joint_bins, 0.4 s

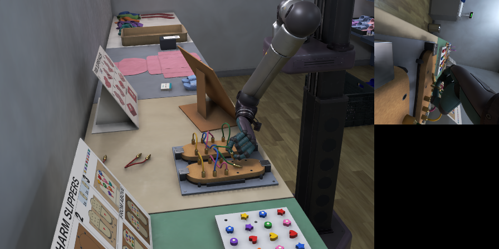R joints -73 84 -29 115 -10 -83 -40, 373 352 57, 75 35 -56, -42 91 0, 1, tips 18 35 106, 18 56 108, 6 45 62, -10 43 55, -22 42 51. Torso joints 826. Base. Camera 629 1441 689, -10 -90 -42, -99 13 -4

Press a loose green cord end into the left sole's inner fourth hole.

125 143 134 125 155 110 104 0 128 128 128 128 128 128 128 128 128 128 128 128 128 128 128 128 128 128 128
